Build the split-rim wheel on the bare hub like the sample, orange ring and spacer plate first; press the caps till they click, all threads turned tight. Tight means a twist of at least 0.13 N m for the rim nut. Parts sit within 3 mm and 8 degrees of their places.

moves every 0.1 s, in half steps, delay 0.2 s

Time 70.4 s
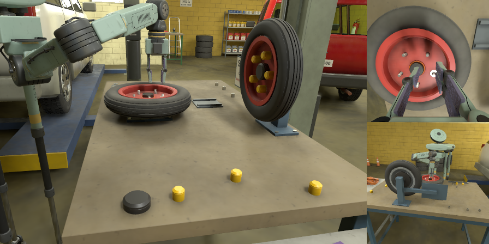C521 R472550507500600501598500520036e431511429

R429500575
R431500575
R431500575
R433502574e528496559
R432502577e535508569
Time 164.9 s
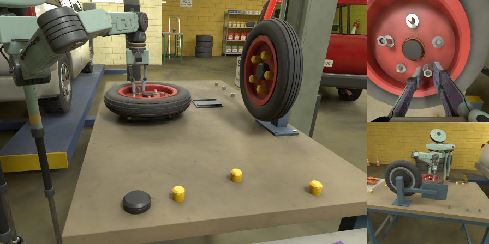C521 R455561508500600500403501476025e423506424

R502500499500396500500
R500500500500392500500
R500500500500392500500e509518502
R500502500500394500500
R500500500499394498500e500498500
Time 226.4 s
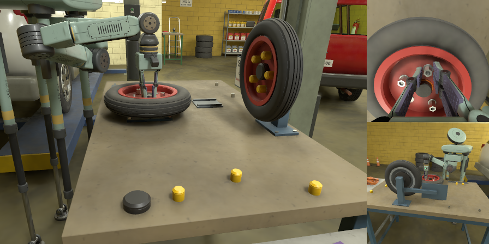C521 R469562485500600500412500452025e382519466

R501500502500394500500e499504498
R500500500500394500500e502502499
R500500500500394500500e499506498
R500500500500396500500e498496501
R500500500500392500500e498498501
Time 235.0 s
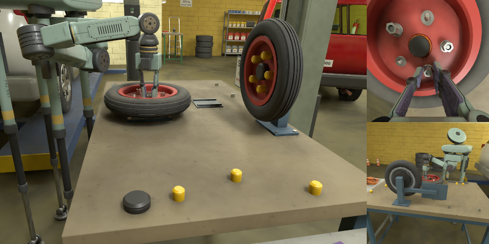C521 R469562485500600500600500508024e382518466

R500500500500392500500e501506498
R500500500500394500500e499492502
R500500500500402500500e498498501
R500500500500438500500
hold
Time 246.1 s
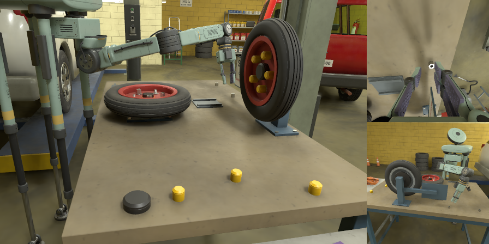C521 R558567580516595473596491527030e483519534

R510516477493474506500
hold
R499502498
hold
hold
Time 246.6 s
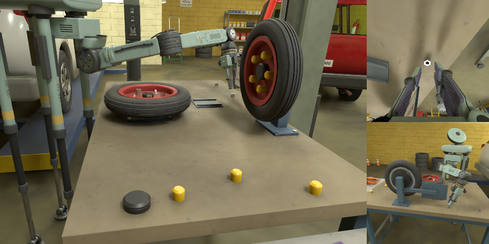C521 R562571575518594471585500553030e484521534

hold
R500514500
R499526498499502498500
R499530498
R500526500
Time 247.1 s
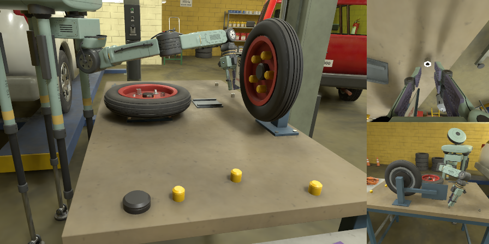C521 R562573575518594471585500553030e484521533

R500524500
R500522500
R500512500
hold
hold
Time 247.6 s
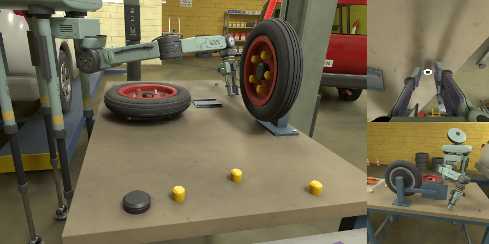C521 R562580575518594471585500552030e484525532

R500500500500500500482
hold
hold
hold
hold
hold
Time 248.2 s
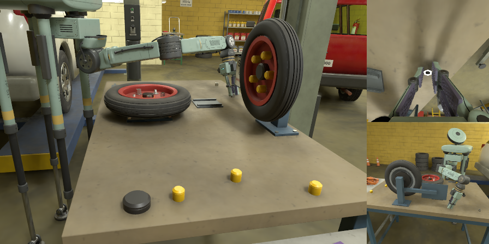C521 R562580575518594470585500552017e484525532

R500500500500500500493
R500500500500500500504
hold
hold
hold
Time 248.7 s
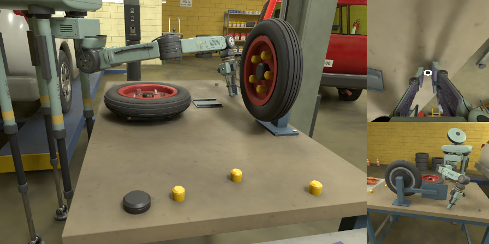C521 R562580575518594471585500552016e484525532

hold
R492474502
R484444502
R470420504
R460408505
R454400506501500502500e485454490
R454402506
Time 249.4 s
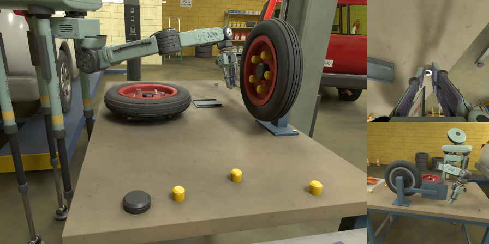C521 R558567576519594471585499552016e483519531

R462420504
R472438503
R486466502
hold
R500502500
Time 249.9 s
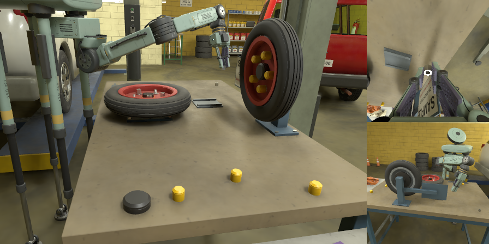C521 R547545577518594471585499552016e478508529

hold
hold
B496497500
B490492500
B483486500
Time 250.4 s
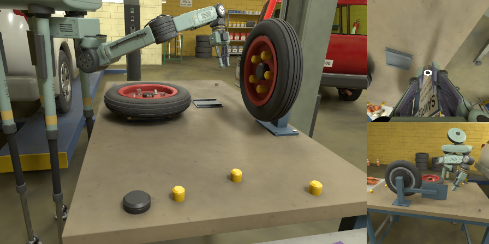C521 R547545577518594471585500552016e478507529

R498496499 B477480500
B471475500
B465471500
B460467500
B456463500
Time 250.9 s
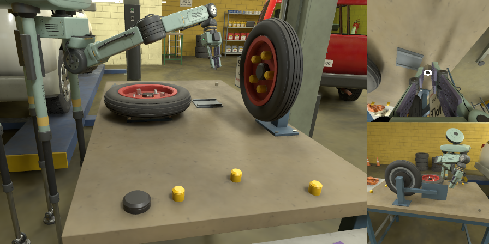C521 R534545569518594471585500552016e467507522

B453461499
B451460499
B450459500
B450458500
B451459500
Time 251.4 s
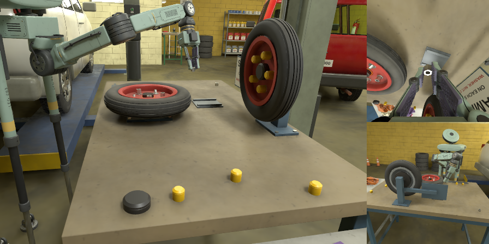C521 R507545551518594471585500552016e440507504

B453461500
B456464500
B460466500
B465470500
B470475500
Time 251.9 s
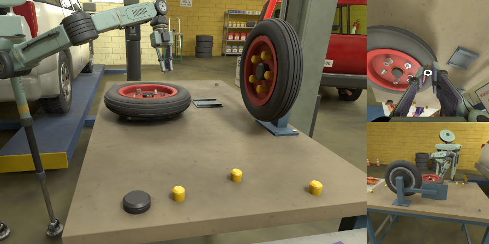C521 R478545532518594471585500552016e411507486

B475480500
B481485500
B488490500
hold
hold
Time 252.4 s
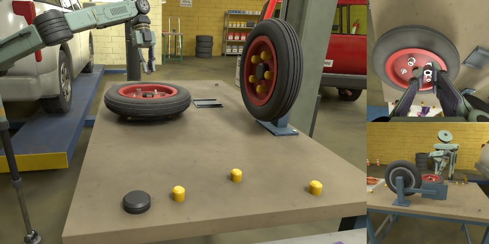C521 R462544522518594471585500552016e394507475

hold
hold
hold
hold
hold
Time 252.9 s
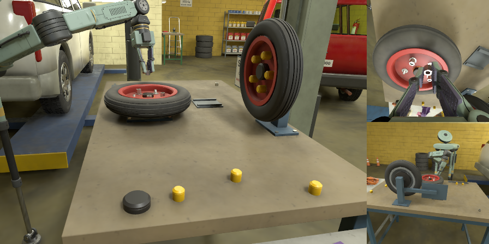C521 R462545522518594471585500552016e393507474

R513510486500492500500
R526524472500484500500
R532534464500482500500
R529534469500482500500
R526532472500484500500
R519530478500488500500
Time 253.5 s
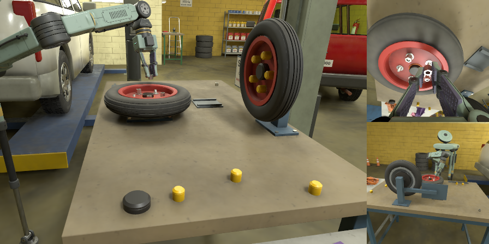C521 R467549517520594473580500559016e393510470

R511520487500492500500
R505508495
R500502500
hold
hold
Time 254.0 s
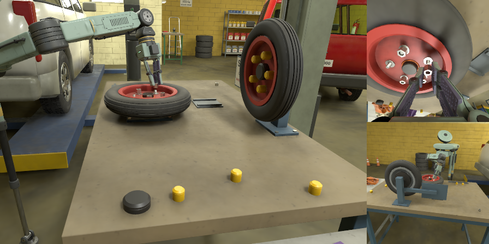C521 R471555512523594475574500567016e393513466

hold
hold
hold
R501502502
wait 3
R499506498
R501510498499502498500
R502512499
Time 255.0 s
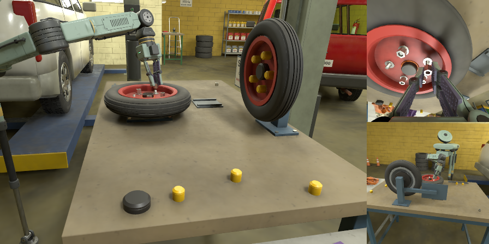C521 R471556513523594475574500567016e393513467

R500514500500500500500
R500514500
R500514500
R500508500
R502504499
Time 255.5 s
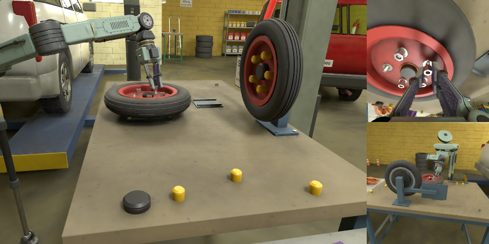C521 R471559513523594474575500567016e393515466

hold
hold
R502504499500500500510
R502504499500500500508
hold
hold
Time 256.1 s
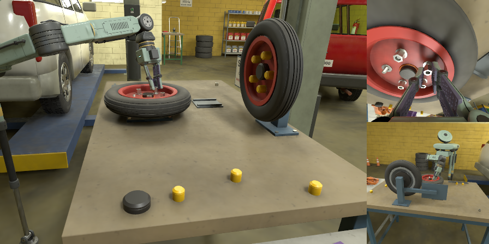C521 R471560512523594474575500567022e393515466

R500498500505500505500
R502500499516500512500
R501502498521500517500
R501502498522500519500
R502500499522500521500
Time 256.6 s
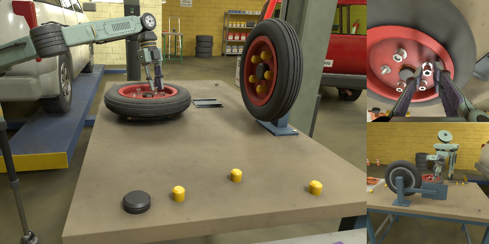C521 R472560512517597481575500567024e394516466

R501502498522500521500
R501502498517480516500
R499500498508442508500
R500500500501416502500
R500500500498408501500
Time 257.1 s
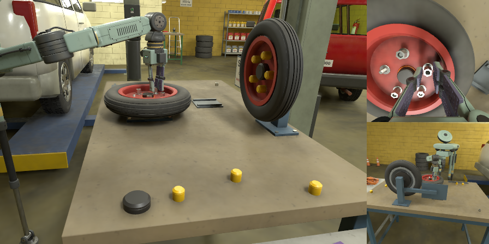C521 R472561512500600500566500575024e396521468

R501500502500406500500
R500500500500406500500
R500500500500430500500
R500500500500464500500
hold
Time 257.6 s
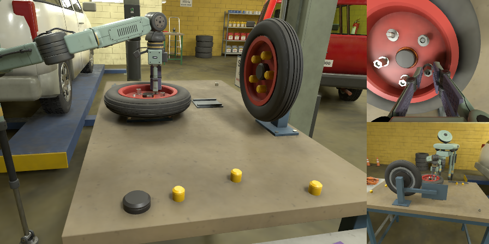C521 R472561512500600500483500599024e396522468

hold
R500500500500502500488
hold
hold
hold
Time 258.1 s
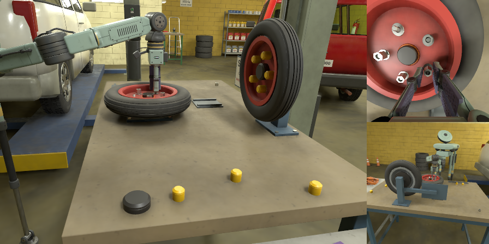C521 R472561512500600500480500598020e396522468

hold
R500500500500500500493
R500500500500506500504
R500500500500542500500
R500500500500582500500
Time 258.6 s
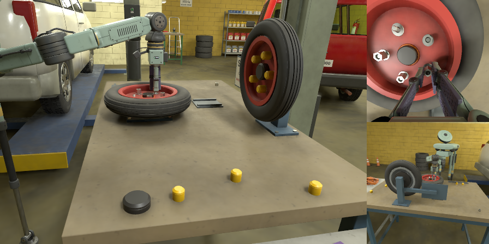C521 R472561512500600500481500598016e396522468

R500500500500600500500
R500500500500602500500
R500500500500602500500
R500500500500604500500
R500500500500604500500
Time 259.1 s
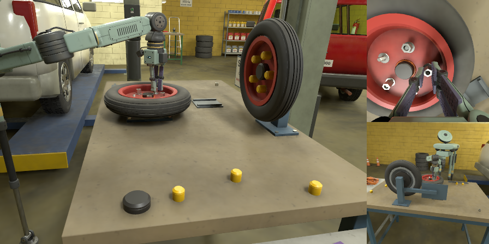C521 R472561512500600500556500583016e396521468

R500500500500602500500
R500500500500600500500
R501500502500604500500e500502500
R501500502500604500500
R502500501500602500500
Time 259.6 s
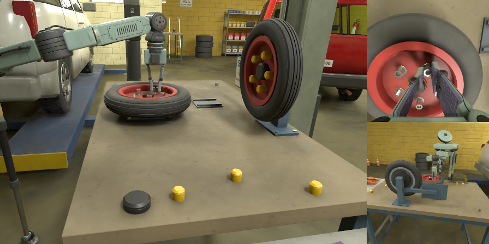C521 R472561512500600500600500501016e395519468

R502500501500602500500
R502500501499602498500
R502500499499604498500
R502500499499602498500
R502500499499604498500
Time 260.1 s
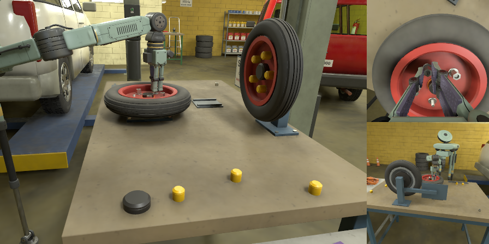C521 R472561512500600500557500418016e395519468

R502500501499602498500
R502500499499604498500
R502500499499600498500
R502500499500604500500
R502500499500604500500
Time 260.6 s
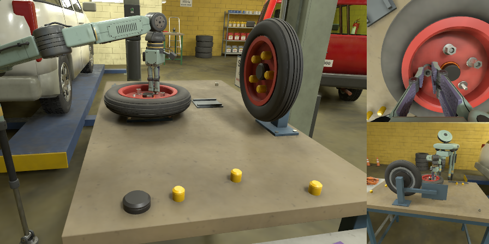C521 R472561512500600500464500407016e395517468

R502500499499602498500
R502500499499604498500
R502500499500604500500
R502500499500604500500
R502500499499602498500
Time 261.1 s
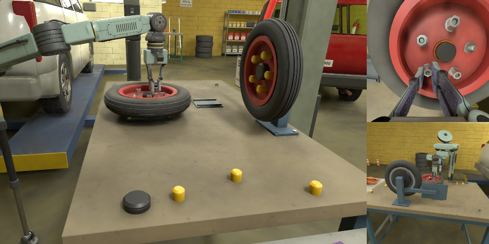C521 R472561512500600500401500487016e394514468

R502500499499596498500
R502500499500560500500
hold
hold
R502500499499500498500
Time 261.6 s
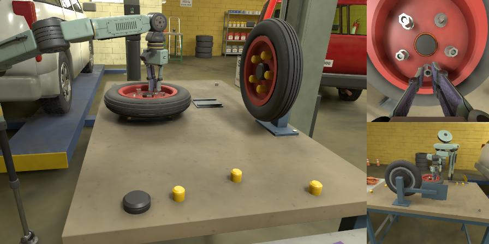C521 R472561512500600500413500549016e394513469

hold
hold
R502500499500498500510
R502500499500498500508
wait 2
R499500498500492500500
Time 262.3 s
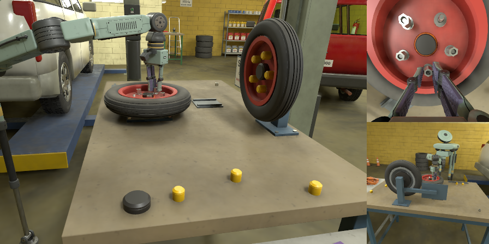C521 R472561512500600500413500549024e394513469

R499500498500456500500
R500500500500416500500
R499500502500398500500
R498500501500394500500
R500500500500392500500
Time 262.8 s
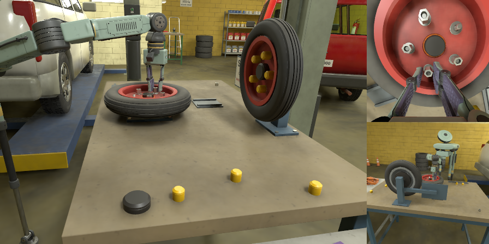C521 R472561512500600500400500509024e394513469

R500500500500394500500
R500500500500394500500
R500500500500392500500
R500500500500392500500
R500500500500392500500
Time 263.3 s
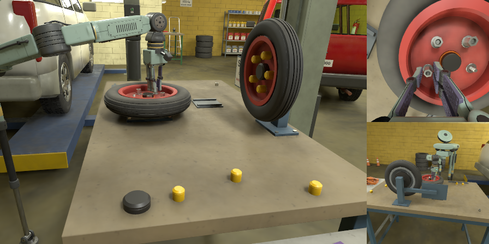C521 R472561512500600500439500421024e394516468

R500502500500392500500
R501500502500394500500
R500500500500394500500
R500500500500396500500
R500500500500394500500
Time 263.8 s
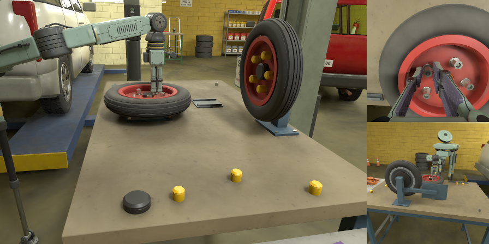C521 R472561512500600500535500406024e395518468

R500500500500394500500
R500500500500394500500
R500500500500394500500
R500500500500392500500
R500500500500394500500
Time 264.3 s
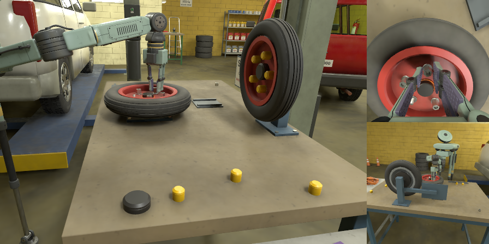C521 R472561512500600500598500479024e395519468

R500500500500394500500
R500500500500392500500
R500500500500392500500
R500500500499392498500
R500500500499394498500
